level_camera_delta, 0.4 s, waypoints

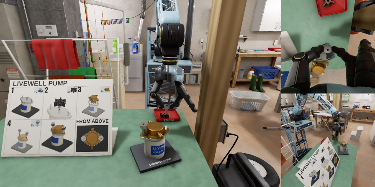R 112 283 603, 0 100 -1, 99 0 -15, 21, tips 0 -25 175, 30 106 172, 0 20 178, -30 108 170. Base. Camera 1316, 0 36 93, 100 1 0

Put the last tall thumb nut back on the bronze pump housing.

R492469457500434500486t500508498i500501499m500488495r500500500 B499500500
